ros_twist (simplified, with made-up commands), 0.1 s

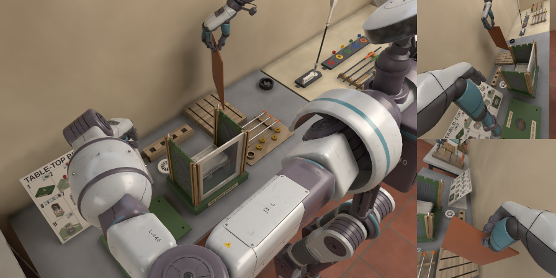R 709 -60 406, 0 -1 -100, 51 86 0, 0, tips 21 47 153, 30 67 154, 6 68 154. L 458 519 427, 0 0 -100, -71 70 0, 119, tips 22 14 152, 30 -130 154, 6 -130 154. Base. Camera -192 769 1241, 50 -43 -75, -66 -75 0

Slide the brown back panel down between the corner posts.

right_twist: {linear: {x: -0.030, y: 0.206, z: 0.117}, angular: {x: 0.01, y: -0.03, z: -0.65}}
right_gripper: {position: 0.000}
right_thumb: {thumb_x: 0.000, thumb_y: 0.000, thumb_z: 0.000}
right_index: {index_x: 0.000, index_y: 0.000, index_z: 0.000}
right_middle: {middle_x: 0.000, middle_y: 0.000, middle_z: 0.000}
left_twist: {linear: {x: 0.000, y: 0.000, z: 0.000}, angular: {x: 0.00, y: 0.00, z: 0.00}}
left_gripper: {position: 0.119}
left_thumb: {thumb_x: 0.000, thumb_y: 0.000, thumb_z: 0.000}
left_index: {index_x: 0.000, index_y: 0.000, index_z: 0.000}
left_middle: {middle_x: 0.000, middle_y: 0.000, middle_z: 0.000}
cmd_vel: {linear: {x: 0.000, y: 0.000}, angular: {z: 0.00}}
